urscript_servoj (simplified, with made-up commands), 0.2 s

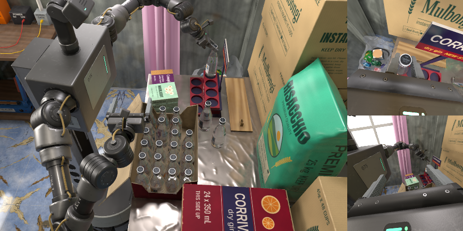R joints 44 55 -4 140 -44 37 -82, 329 -158 552, -11 99 -7, 99 12 11, 110. L joints 91 80 -97 110 -46 -32 -59, 569 550 286, 70 17 -69, 23 -97 0, 29. Torso joints 804. Base. Camera 585 -768 1279, -11 62 -78, 98 20 1
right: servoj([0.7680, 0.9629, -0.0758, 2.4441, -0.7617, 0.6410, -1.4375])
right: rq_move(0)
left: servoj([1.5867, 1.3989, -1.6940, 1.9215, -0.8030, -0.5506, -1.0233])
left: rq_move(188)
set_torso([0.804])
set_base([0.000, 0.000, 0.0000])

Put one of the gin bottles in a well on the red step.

right: servoj([0.7634, 0.9649, -0.0724, 2.4444, -0.7598, 0.6432, -1.4387])
left: servoj([1.5847, 1.3987, -1.6940, 1.9264, -0.8041, -0.5546, -1.0194])
left: rq_move(255)
set_base([0.000, 0.000, -0.0004])
